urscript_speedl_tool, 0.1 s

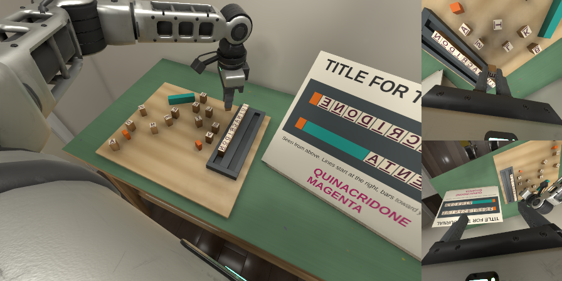R 166 33 250, 0 100 0, -85 0 52, 110. L 49 397 438, 0 100 0, -14 0 99, 17. Base. Head 32 53. Camera 496, 0 80 60, 100 0 0

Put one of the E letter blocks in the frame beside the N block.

speedl(in_tool([0.000, 0.000, 0.000, 0.00, 0.00, 0.00]), a=5) # right
rq_move(0) # right
speedl(in_tool([0.127, -0.228, -0.002, -0.02, -0.02, -1.57]), a=5) # left
rq_move(232) # left
set_base([0.000, 0.000, 0.00])
set_head([0.00, 0.00])
